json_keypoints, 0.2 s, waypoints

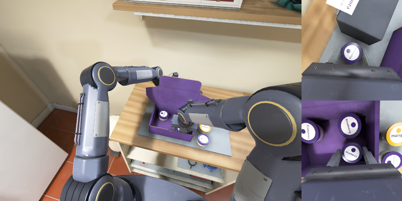R 424 -49 47, 26 0 -97, 0 -100 0, 61. L 631 23 45, 18 -50 -85, -94 -33 0, 56. Base. Camera 49 19 662, 64 16 -75, 24 -97 0
{"right": {"points": [392.8, -49.1, 163.1, 424.1, -8.6, 47.3, 423.8, -89.7, 47.2]}, "left": {"points": [609.8, 82.8, 146.9, 595.5, 10.3, 45.0, 667.3, 35.7, 45.3]}, "base": [0.0, 0.0, 0.000]}

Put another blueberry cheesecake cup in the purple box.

{"right": {"points": [392.7, -49.1, 175.4, 424.2, -8.5, 59.6, 423.9, -89.6, 59.5]}, "left": {"points": [609.7, 82.9, 160.0, 597.1, 10.9, 58.1, 665.8, 35.3, 58.4]}, "base": [-0.1, -0.1, 0.000]}
